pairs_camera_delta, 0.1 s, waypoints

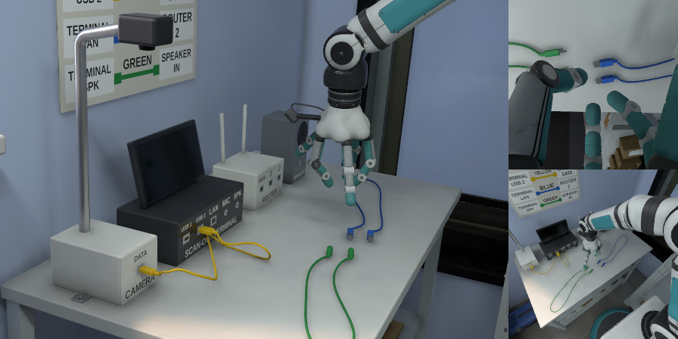R 165 16 1270, 1 91 42, 94 -15 31, 32, tips 0 -24 147, 113 -37 129, 14 20 147, -14 19 147, -108 -35 134. Camera 1376, 5 -95 -30

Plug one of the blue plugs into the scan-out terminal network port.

position x=+14 y=+5 z=+17 rotation rx=-5.8 ry=+16.5 rz=+9.6 grip=-2 thumb thumb_x=+0 thumb_y=+2 thumb_z=+0 index index_x=-1 index_y=+0 index_z=+0 middle middle_x=-1 middle_y=-2 middle_z=+0 ring ring_x=+0 ring_y=+0 ring_z=+0 little little_x=-5 little_y=-2 little_z=-5
